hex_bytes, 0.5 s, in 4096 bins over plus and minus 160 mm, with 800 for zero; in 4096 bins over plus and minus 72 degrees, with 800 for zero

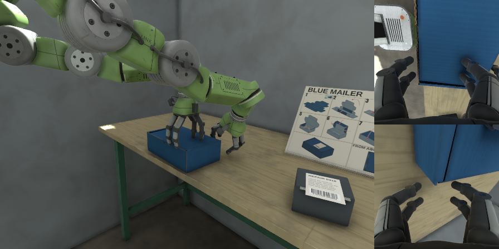R 151 313 821, -17 84 52, -68 -49 55, 59, tips 18 -37 146, 18 37 147, -18 38 146, -18 -38 147. L -3 270 737, -2 100 -2, 72 3 69, 96, tips 18 58 147, 18 -54 147, -18 -54 147, -18 60 146. Base. Camera 1165, 0 28 96, 100 -1 0

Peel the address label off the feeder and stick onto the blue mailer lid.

6C98BC5A0800800800AC380085F7FF8007967FE8007A37FE80086A7FE7F87E05E88008008002B87FE8047FB800800800800800800800800800800800800
